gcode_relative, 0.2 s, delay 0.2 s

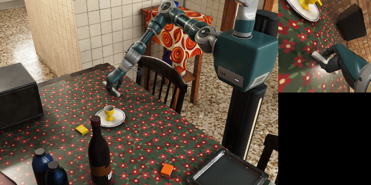R 378 -518 18, 0 -27 -96, 100 1 0, 14, tips 15 32 124, 24 62 125, 7 62 125, -10 40 63, -21 39 57. Camera 1032 652 856, -49 -69 -54, -82 58 0

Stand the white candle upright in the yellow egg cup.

G91 G1 X0.5 Y0.4 Z12.7 A0.0 B0.0 C0.0 S0.0
M100 (ring) 0.1 0.4 -2.6
